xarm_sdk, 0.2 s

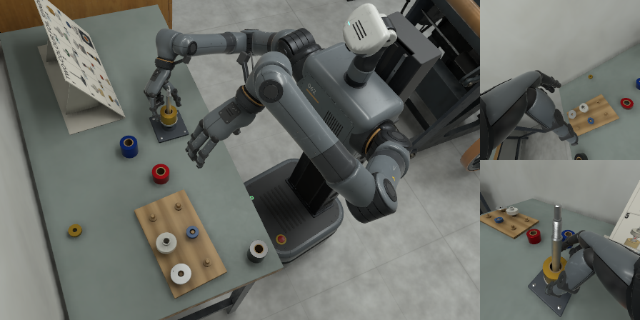R 463 -344 877, -10 52 -85, 99 12 -5, 49, tips 17 1 124, 28 91 125, 6 43 74, -13 40 65. L 534 13 1235, 0 0 -100, -100 0 0, 96, tips 17 13 122, 29 -106 123, 6 -107 125, -18 -107 121. Base. Camera 870 414 2058, -38 -35 -86, -82 55 14
right.set_servo_cartesian([462.8, -344.1, 877.0, -176.6, -31.6, 94.8])
right.set_gripper_position(438)
right.move_thumb(16.8, 1.2, 123.7)
right.move_index(27.6, 90.9, 125.2)
right.move_middle(5.6, 43.4, 73.9)
right.move_ring(-13.1, 40.2, 65.4)
left.set_servo_cartesian([533.8, 12.6, 1235.3, 180.0, 0.0, -90.0])
left.set_gripper_position(850)
left.move_thumb(16.9, 12.6, 122.0)
left.move_index(29.1, -106.0, 123.5)
left.move_middle(5.6, -106.9, 124.6)
left.move_ring(-18.0, -107.0, 121.0)
base.move(0.0, 0.0, 0.0)

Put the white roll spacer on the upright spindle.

right.set_servo_cartesian([463.4, -342.0, 910.8, -176.6, -31.6, 94.8])
right.set_gripper_position(442)
right.move_thumb(17.0, 1.3, 123.7)
right.move_index(27.5, 91.2, 125.1)
right.move_middle(5.6, 43.6, 74.5)
right.move_ring(-13.3, 40.3, 65.7)
left.set_servo_cartesian([533.6, 12.8, 1235.6, 180.0, 0.0, -90.0])
base.move(-0.1, 0.0, 0.0)
